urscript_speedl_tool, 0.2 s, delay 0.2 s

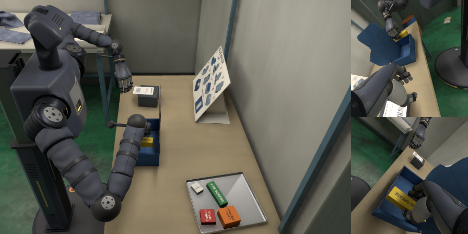R -126 876 913, 0 100 4, 1 -4 100, 26, tips 15 23 124, 21 65 125, 4 64 125, -12 64 121, -28 63 109. L -254 864 1298, 0 100 0, -41 0 91, 34, tips 15 -23 124, 21 -72 125, 4 -71 125, -12 -72 122, -28 -74 109. Base. Camera 1780, 3 63 78, 100 -4 0

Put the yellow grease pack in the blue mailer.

speedl(in_tool([-0.014, 0.104, 0.155, 0.04, 0.01, -0.04]), a=5) # right
rq_move(225) # right
set_thumb([0.000, 0.000, 0.000]) # right
set_index([0.000, 0.000, 0.000]) # right
set_middle([0.000, 0.000, 0.000]) # right
set_ring([0.000, 0.000, 0.000]) # right
set_little([0.000, 0.000, 0.000]) # right
speedl(in_tool([0.000, 0.000, 0.000, 0.00, 0.00, 0.00]), a=5) # left
rq_move(164) # left
set_thumb([0.000, 0.000, 0.000]) # left
set_index([0.000, 0.000, 0.000]) # left
set_middle([0.000, 0.000, 0.000]) # left
set_ring([0.000, 0.000, 0.000]) # left
set_little([0.000, 0.000, 0.000]) # left
set_base([0.000, 0.000, 0.00])
